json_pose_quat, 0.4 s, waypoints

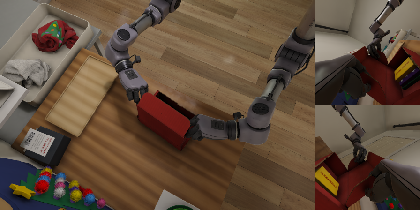R 489 -78 147, 56 48 -68, 7 79 61, 0, tips 7 39 122, 20 46 123, 5 57 122, -12 43 56, -28 39 51. L 484 110 147, 57 -46 -68, -9 79 -61, 0, tips 8 -37 122, 21 -48 123, 5 -56 122, -12 -43 56, -28 -40 51. Base. Camera 662 139 890, -26 -22 -94, -56 83 -3
{"right": {"position": [0.489, -0.078, 0.147], "rotation": [0.266, 0.128, 0.907, 0.300], "gripper": 0.000, "thumb": [0.007, 0.039, 0.122], "index": [0.020, 0.046, 0.123], "middle": [0.005, 0.057, 0.122], "ring": [-0.012, 0.043, 0.056], "little": [-0.028, 0.039, 0.051]}, "left": {"position": [0.484, 0.110, 0.147], "rotation": [0.269, -0.135, 0.907, -0.294], "gripper": 0.000, "thumb": [0.008, -0.037, 0.122], "index": [0.021, -0.048, 0.123], "middle": [0.005, -0.056, 0.122], "ring": [-0.012, -0.043, 0.056], "little": [-0.028, -0.040, 0.051]}, "base": [0.000, 0.000, 0.000]}

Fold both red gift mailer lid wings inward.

{"right": {"position": [0.500, -0.068, 0.146], "rotation": [0.284, 0.195, 0.892, 0.293], "thumb": [0.017, 0.062, 0.113], "index": [0.019, 0.038, 0.120], "middle": [0.005, 0.054, 0.120], "little": [-0.027, 0.039, 0.052]}, "left": {"position": [0.484, 0.105, 0.147], "rotation": [0.274, -0.159, 0.901, -0.297], "thumb": [0.018, -0.061, 0.113], "index": [0.020, -0.040, 0.120], "middle": [0.005, -0.054, 0.121], "ring": [-0.012, -0.042, 0.057], "little": [-0.027, -0.040, 0.051]}}
